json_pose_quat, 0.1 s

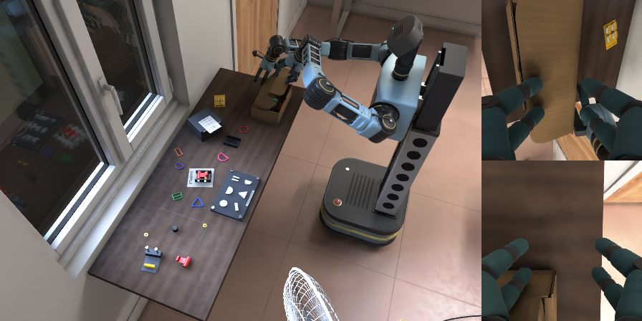R 677 -121 69, 33 0 -95, 1 -100 0, 69, tips 18 -43 131, 19 43 131, -19 43 131, -19 -43 131. L 533 -12 205, 48 1 -88, 88 1 48, 40, tips 19 28 131, 19 -28 131, -19 -28 131, -19 29 131. Base. Camera 153 1381 1439, 24 -56 -79, -93 -37 -2
{"right": {"position": [0.677, -0.121, 0.069], "rotation": [0.001, -0.986, -0.005, -0.165], "gripper": 0.069, "thumb": [0.018, -0.043, 0.131], "index": [0.019, 0.043, 0.131], "middle": [-0.019, 0.043, 0.131], "ring": [-0.019, -0.043, 0.131]}, "left": {"position": [0.533, -0.012, 0.205], "rotation": [0.172, 0.680, 0.691, 0.176], "gripper": 0.040, "thumb": [0.019, 0.028, 0.131], "index": [0.019, -0.028, 0.131], "middle": [-0.019, -0.028, 0.131], "ring": [-0.019, 0.029, 0.131]}, "base": [0.000, 0.000, 0.000]}

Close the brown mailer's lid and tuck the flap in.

{"right": {"position": [0.676, -0.121, 0.070], "middle": [-0.019, 0.044, 0.131]}, "left": {"position": [0.518, -0.012, 0.162], "rotation": [0.171, 0.681, 0.691, 0.172], "thumb": [0.019, 0.029, 0.131], "index": [0.019, -0.028, 0.130], "middle": [-0.019, -0.029, 0.131]}}
